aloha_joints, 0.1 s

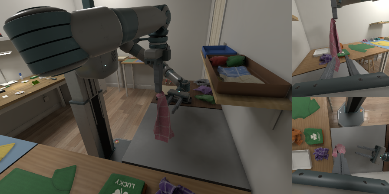R joints 100 53 -87 125 -79 96 -94, 482 -250 1137, 0 0 -100, 21 98 0, 1. L joints 48 25 -72 87 -46 50 -84, 512 -115 954, -28 -95 -17, -96 27 5, 40. Torso joints 792. Camera 591 -769 1377, -27 85 -46, 96 28 -5
[0.836, 0.441, -1.254, 1.513, -0.810, 0.865, -1.474, 0.31, 1.743, 0.919, -1.510, 2.187, -1.371, 1.670, -1.645, 0.01, 0.792]

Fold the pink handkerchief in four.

[0.846, 0.434, -1.245, 1.497, -0.816, 0.897, -1.512, 0.31, 1.739, 0.922, -1.504, 2.192, -1.370, 1.673, -1.704, 0.01, 0.792]
